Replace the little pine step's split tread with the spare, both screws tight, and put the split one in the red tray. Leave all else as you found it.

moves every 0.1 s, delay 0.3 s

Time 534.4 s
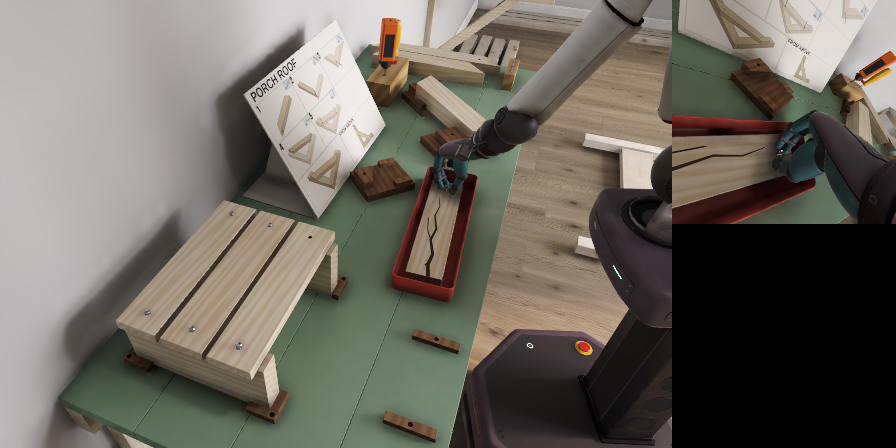C542 R564672468500600500441500581012t515532625i523559626m507558625r490540566l478539560e620541434

Rt500506498i500498499m499499499
Rt500507498m499499499r500500498l501500498
hold
Rt501505498m500498499r500500497l501500497
Ri499498499l500501498
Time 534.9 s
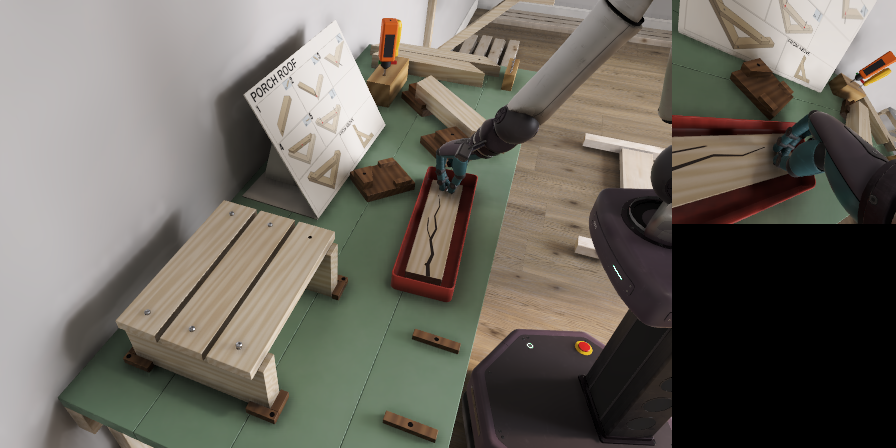C542 R564671468500600500441500581001t515536626i524553626m507552626r490540566l478539560e620541434

hold
hold
Rr499501499l500500499
hold
R500499500
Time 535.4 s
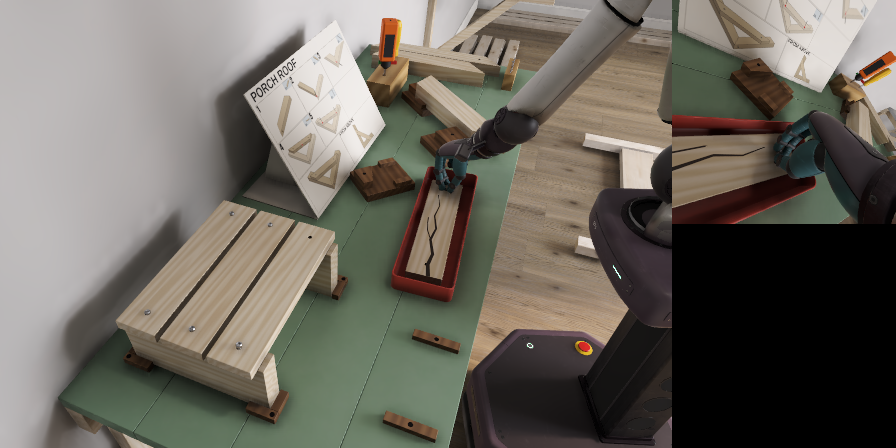C542 R564672468500600500441500581000t515538624i524554625m506553625r491540562l479540556e620541434

R500495500
R500489500
R501482500
R498477497498502501500
R491474492494505502500e517491480
